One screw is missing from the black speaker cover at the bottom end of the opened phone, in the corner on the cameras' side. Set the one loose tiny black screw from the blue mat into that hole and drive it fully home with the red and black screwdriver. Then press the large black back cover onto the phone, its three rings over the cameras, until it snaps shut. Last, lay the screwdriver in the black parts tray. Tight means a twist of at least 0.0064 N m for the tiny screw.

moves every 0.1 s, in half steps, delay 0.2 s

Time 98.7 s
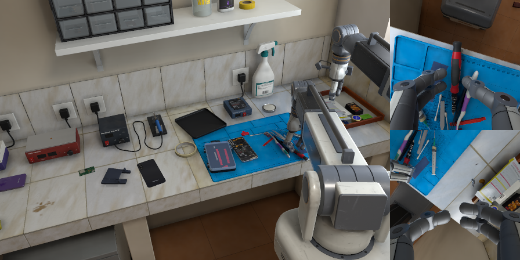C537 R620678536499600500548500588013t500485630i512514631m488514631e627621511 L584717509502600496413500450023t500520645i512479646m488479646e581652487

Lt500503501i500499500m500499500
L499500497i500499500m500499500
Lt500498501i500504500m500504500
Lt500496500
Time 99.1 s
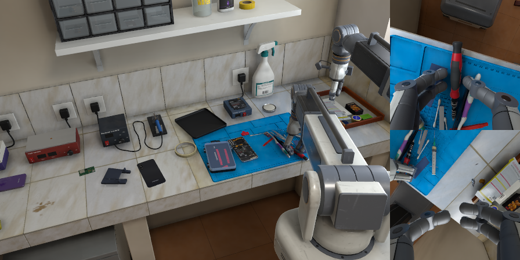C537 R621678536499600500548500588013t500485630i512514631m488514631e627621511 L584720509502600497413500450024t500521645i512480646m488480647e581654486

Lt500495500
Lt500495500i500504500m500505500
R499496497 Lt500501500i500505500m500505500
Lt500502500m500506500
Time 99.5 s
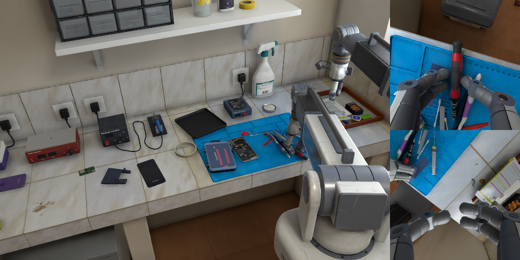C537 R621678536499600500548500588013t500485630i512514631m488514631e627621511 L584720509502600497413500451018t500517645i512484646m488481647e581654486

Li500499500
Li500498500m500507499
Lm500507499
Lm500507499
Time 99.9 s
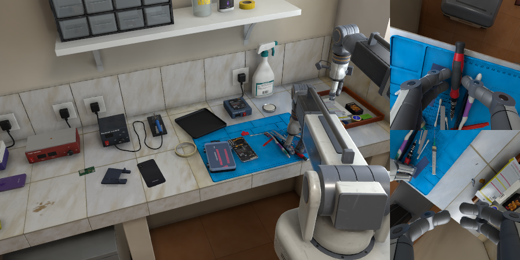C537 R621678536499600500548500588013t500485630i512514631m488514631e627621511 L584719509502600497413500451017t500519646i512486647m488483648e581654486

Lm500507499
hold
Lm500506500
Lm500507499
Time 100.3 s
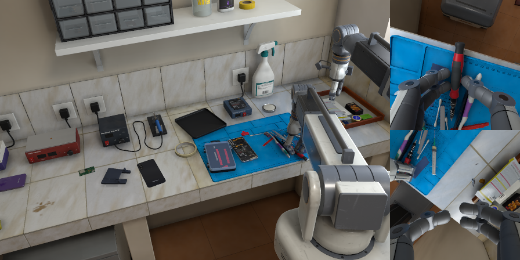C537 R621678536499600500548500588013t500485630i512514631m488514631e627621511 L584720509502600497413500451016t500519645i512484647m488487647e581654486

hold
Lm500508499
Lt500495499i500504499m500506498
Lt500487495i500510496m500511495
